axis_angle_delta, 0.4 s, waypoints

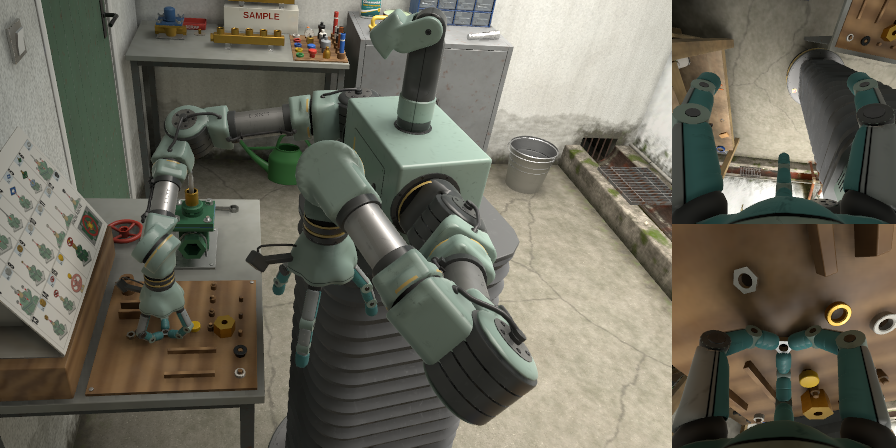R 489 -73 0, 0 0 -100, -88 -48 0, 12, tips 0 -15 132, 12 7 132, -12 7 132. L 278 299 366, 0 0 -100, 50 -87 0, 142, tips 0 82 147, 71 -41 147, -71 -41 147. Base. Camera 487 890 967, -29 -77 -57, -95 29 9

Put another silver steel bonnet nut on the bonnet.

right position: 0.0 -0.1 0.9; gripper: 0.0; thumb: 0.0 0.6 -0.4; index: -0.9 -0.5 -0.6; middle: 0.9 -0.5 -0.6
left position: 0.0 0.0 0.0; rotation: 0.96 0.23 -0.14 0.1
base: 0.0 0.0 0.0
